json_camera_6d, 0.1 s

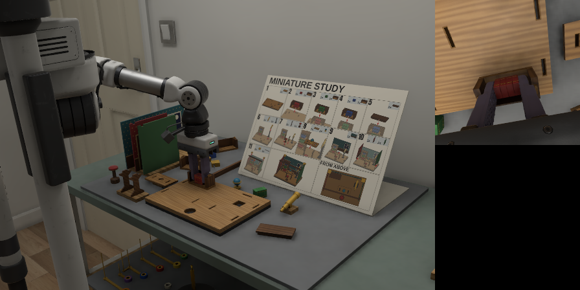R -46 84 1263, 7 94 33, -71 -18 68, 31. Base. Camera 543, -7 -94 -33
{"arm": {"position": [-0.046, 0.084, 1.263], "rotation": [-0.698, 0.283, -0.657, -0.712, -0.184, 0.677], "gripper": 0.031}, "base": [0.000, 0.000, 0.000]}

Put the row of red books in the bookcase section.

{"arm": {"position": [-0.046, 0.086, 1.264], "rotation": [-0.698, 0.282, -0.658, -0.712, -0.182, 0.678], "gripper": 0.046}, "base": [0.000, 0.000, 0.000]}
